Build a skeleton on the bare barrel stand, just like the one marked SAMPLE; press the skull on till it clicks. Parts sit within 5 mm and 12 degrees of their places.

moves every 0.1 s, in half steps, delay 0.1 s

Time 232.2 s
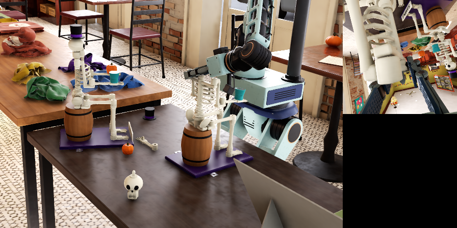C521 R525611625445543572421501439034e577533647

R501500498502500501510
hold
R500500500500500500500
hold
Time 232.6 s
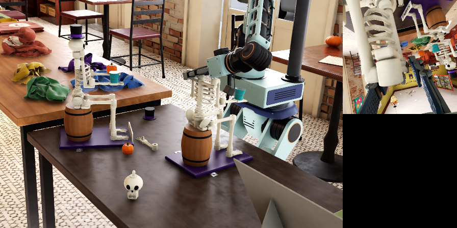C521 R525611625445542572421501439044e577533646

hold
hold
R504480497
R505462494497500496500
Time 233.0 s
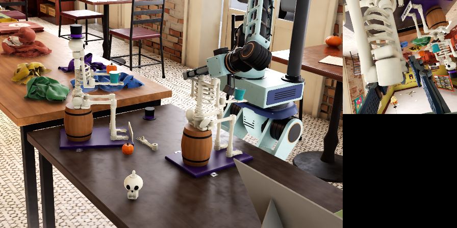C521 R525611625445542572421501439044e577533646

R505456496490498493500
R498460504486498488496
R492468516480498486500
R485480530474496480500
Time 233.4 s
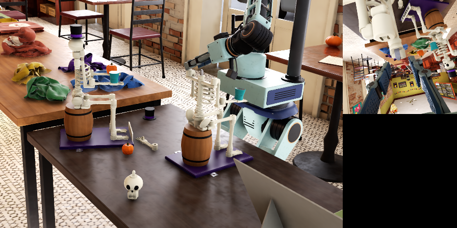C521 R525602625447551568421501438040e577527653

R474494547465494471500
R463510560457494465500
R454530568455494461500
R448548570453492460500
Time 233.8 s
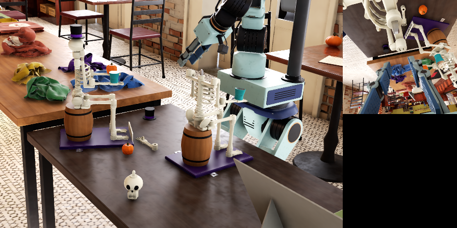C521 R518602636459578548425501434040e574515675

R446568558457492465500
R446586544465494468500
R451600522476496477500
R455606509483498485500
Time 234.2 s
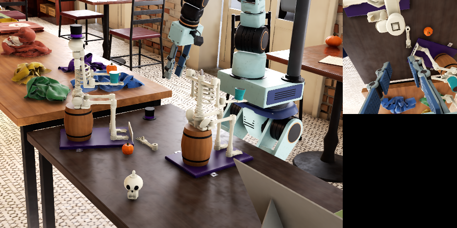C521 R506619648481596521428501431040e572510691

R463608497487498491500
R467612490491498495500
R473612482495498497500
R478612477
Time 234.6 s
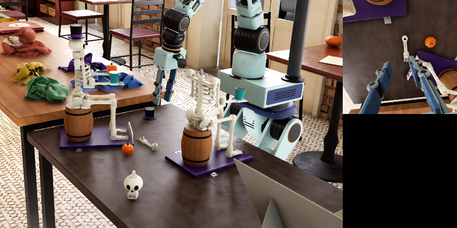C521 R498643647487598513429501430040e560515681

R484606478e451550432
R490596479e459550439
R497574483e470540453
R501552489e481528470
